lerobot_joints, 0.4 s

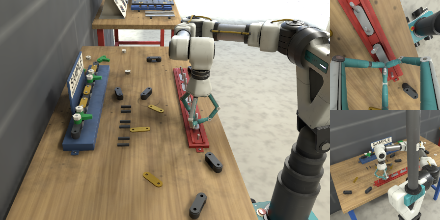R joints 90 39 -80 114 -91 98 137, 433 -73 26, -1 1 -100, -46 89 1, 4, tips 0 -8 167, 7 4 167, -7 4 167. Torso joints 271. Base. Camera 713 795 666, -16 -83 -53, -98 17 3
{"j1.pos": 90.0, "j2.pos": 38.9, "j3.pos": -79.7, "j4.pos": 113.8, "j5.pos": -91.4, "j6.pos": 97.8, "j7.pos": 136.9, "grip.pos": 2, "thumb_x.pos": 0.0, "thumb_y.pos": -7.8, "thumb_z.pos": 167.1, "index_x.pos": 7.3, "index_y.pos": 4.3, "index_z.pos": 167.1, "middle_x.pos": -7.1, "middle_y.pos": 4.2, "middle_z.pos": 167.0, "t1.pos": 271.5, "forward.pos": 0.0, "left.pos": 0.0, "turn_left.pos": 0.0}

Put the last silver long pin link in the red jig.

{"j1.pos": 88.8, "j2.pos": 39.0, "j3.pos": -80.4, "j4.pos": 114.0, "j5.pos": -92.8, "j6.pos": 96.9, "j7.pos": 136.8, "grip.pos": 0, "thumb_x.pos": 0.0, "thumb_y.pos": -2.7, "thumb_z.pos": 164.5, "index_x.pos": -1.6, "index_y.pos": 0.9, "index_z.pos": 162.1, "middle_x.pos": 1.3, "middle_y.pos": -0.7, "middle_z.pos": 162.0, "t1.pos": 271.5, "forward.pos": 0.0, "left.pos": 0.0, "turn_left.pos": 0.0}
